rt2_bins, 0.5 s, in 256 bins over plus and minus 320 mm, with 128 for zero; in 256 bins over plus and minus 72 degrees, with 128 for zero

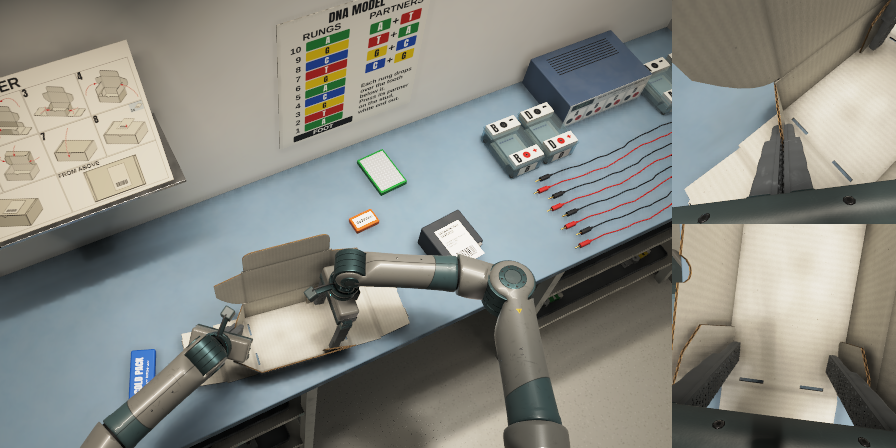R 635 -35 18, 0 17 -99, 100 -1 0, 109. L 674 179 36, 49 -34 -80, -56 -83 0, 2. Base. Camera -51 261 1685, 48 -21 -85, -32 -94 5

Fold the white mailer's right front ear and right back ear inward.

0 128 114 130 131 128 128 136 128 128 128 128 128 128 255 128 128 128
